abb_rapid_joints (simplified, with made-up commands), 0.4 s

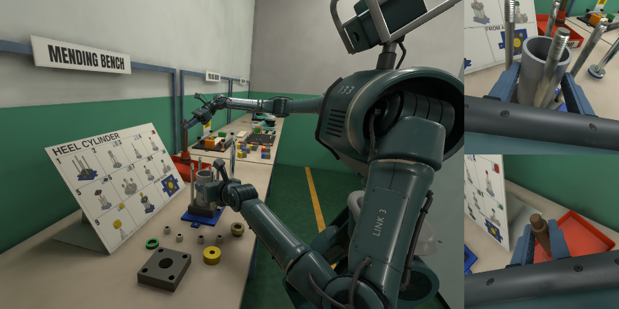R joints 77 44 -72 57 -65 48 -48, 704 -274 232, 59 58 -56, 70 -71 1, 21. L joints 12 35 -39 115 -147 25 2, 476 43 115, 68 -69 -25, -71 -70 0, 59. Torso joints 409. Base. Camera 255 674 430, 22 -93 -30, -97 -24 5
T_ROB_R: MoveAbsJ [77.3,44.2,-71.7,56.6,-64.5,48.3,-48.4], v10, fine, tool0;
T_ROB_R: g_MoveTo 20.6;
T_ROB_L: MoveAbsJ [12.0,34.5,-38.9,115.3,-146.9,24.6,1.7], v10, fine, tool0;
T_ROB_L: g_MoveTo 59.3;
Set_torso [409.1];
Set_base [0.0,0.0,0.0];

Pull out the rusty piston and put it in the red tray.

T_ROB_R: MoveAbsJ [76.8,44.6,-71.5,57.1,-64.3,47.9,-48.6], v10, fine, tool0;
T_ROB_R: g_MoveTo 0.2;
T_ROB_L: MoveAbsJ [11.6,35.1,-38.7,115.7,-146.7,24.6,1.8], v10, fine, tool0;
T_ROB_L: g_MoveTo 74.4;
Set_base [-0.1,0.0,0.0];
